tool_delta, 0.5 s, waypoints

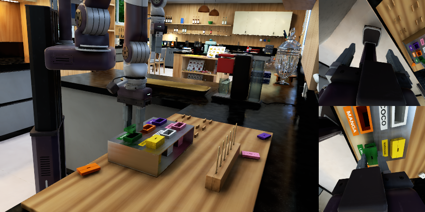R -65 274 744, 0 100 1, 88 0 -47, 33. L -12 67 1258, 0 100 0, 21 0 -98, 94. Base. Camera 404, 1 27 96, 100 -6 0

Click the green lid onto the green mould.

R500499516500500500489 L500500500 B500500500
